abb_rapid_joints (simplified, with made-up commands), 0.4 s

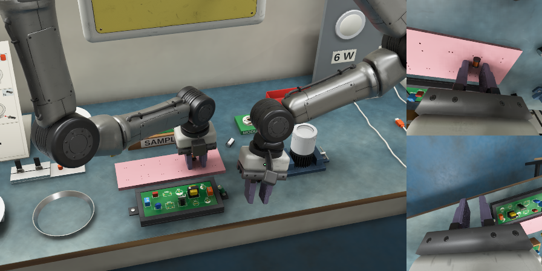R joints -17 48 -90 122 -2 -63 -87, -114 -152 920, -24 20 -95, 9 98 18, 22. L joints -15 2 -60 90 -13 -81 62, 105 -65 843, 1 0 -100, 1 -100 0, 25. Torso joints 603. Base. Camera -817 129 1703, 75 -17 -64, -23 -97 0
T_ROB_R: MoveAbsJ [-16.9,47.8,-89.5,122.1,-2.4,-63.0,-87.1], v10, fine, tool0;
T_ROB_R: g_MoveTo 22.0;
T_ROB_L: MoveAbsJ [-15.0,1.5,-60.4,90.1,-12.8,-81.1,62.1], v10, fine, tool0;
T_ROB_L: g_MoveTo 24.5;
Set_torso [602.9];
Set_base [0.0,0.0,0.0];

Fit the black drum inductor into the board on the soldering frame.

T_ROB_L: g_MoveTo 0.0;
